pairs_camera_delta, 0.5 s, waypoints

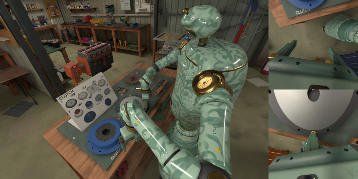R 91 112 982, 7 80 59, 8 -60 80, 0. L 8 247 581, 7 81 59, 87 -34 36, 110. Base. Camera 750, -7 -80 -59

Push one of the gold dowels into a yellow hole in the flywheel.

R: position x=+2 y=+13 z=+13 rotation rx=+0.2 ry=-0.2 rz=-0.3 | L: position x=-1 y=+0 z=+1 rotation rx=+0.0 ry=+0.0 rz=+0.0 | base forward=+0 left=+0 turn_left=+0.0
